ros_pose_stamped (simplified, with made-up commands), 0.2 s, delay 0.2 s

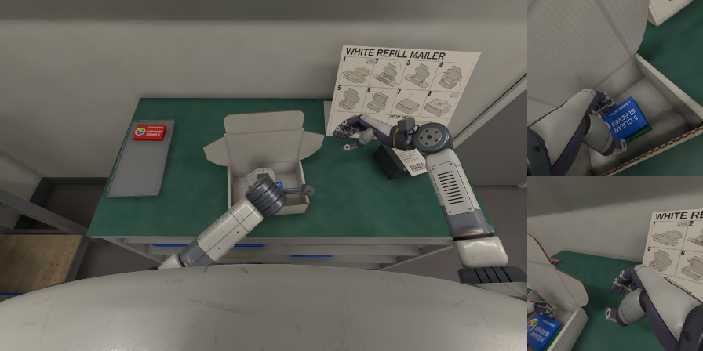R 546 -227 952, -3 71 -70, 98 14 10, 34, tips 15 23 125, 21 71 125, 4 71 125, -13 72 122, -27 74 109. L 434 -10 832, 0 0 -100, -100 -10 0, 60, tips 15 -10 124, 21 -85 125, 4 -85 125, -12 -85 122, -28 -82 109. Base. Head 0 60. Camera 117 0 1485, 50 0 -87, 0 -100 0
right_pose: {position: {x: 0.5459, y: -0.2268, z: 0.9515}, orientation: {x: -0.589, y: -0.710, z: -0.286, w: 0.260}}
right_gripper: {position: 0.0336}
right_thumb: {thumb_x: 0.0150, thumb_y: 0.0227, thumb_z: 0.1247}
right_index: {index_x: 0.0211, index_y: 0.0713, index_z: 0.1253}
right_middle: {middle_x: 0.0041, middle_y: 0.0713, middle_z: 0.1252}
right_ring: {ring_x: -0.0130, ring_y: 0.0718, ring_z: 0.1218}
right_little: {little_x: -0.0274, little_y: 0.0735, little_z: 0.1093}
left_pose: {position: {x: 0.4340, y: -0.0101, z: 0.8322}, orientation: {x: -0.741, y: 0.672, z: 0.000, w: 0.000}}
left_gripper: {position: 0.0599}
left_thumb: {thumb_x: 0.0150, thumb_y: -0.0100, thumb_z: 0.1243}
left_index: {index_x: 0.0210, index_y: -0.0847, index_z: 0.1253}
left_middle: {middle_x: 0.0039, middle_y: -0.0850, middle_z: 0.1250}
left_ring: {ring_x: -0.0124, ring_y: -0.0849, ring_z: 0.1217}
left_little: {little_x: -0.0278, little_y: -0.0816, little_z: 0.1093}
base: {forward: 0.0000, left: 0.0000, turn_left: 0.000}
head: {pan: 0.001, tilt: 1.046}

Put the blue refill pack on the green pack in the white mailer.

right_pose: {position: {x: 0.5459, y: -0.2268, z: 0.9513}, orientation: {x: -0.589, y: -0.710, z: -0.286, w: 0.260}}
right_gripper: {position: 0.0334}
right_thumb: {thumb_x: 0.0151, thumb_y: 0.0228, thumb_z: 0.1247}
right_index: {index_x: 0.0207, index_y: 0.0717, index_z: 0.1255}
right_ring: {ring_x: -0.0130, ring_y: 0.0720, ring_z: 0.1218}
right_little: {little_x: -0.0275, little_y: 0.0737, little_z: 0.1093}
left_pose: {position: {x: 0.4335, y: -0.0102, z: 0.8317}, orientation: {x: -0.741, y: 0.672, z: 0.000, w: 0.000}}
left_gripper: {position: 0.0690}
left_thumb: {thumb_x: 0.0150, thumb_y: -0.0044, thumb_z: 0.1245}
left_index: {index_x: 0.0211, index_y: -0.0904, index_z: 0.1254}
left_middle: {middle_x: 0.0040, middle_y: -0.0906, middle_z: 0.1252}
left_ring: {ring_x: -0.0126, ring_y: -0.0904, ring_z: 0.1217}
left_little: {little_x: -0.0268, little_y: -0.0847, little_z: 0.1093}
base: {forward: 0.0000, left: -0.0001, turn_left: 0.000}
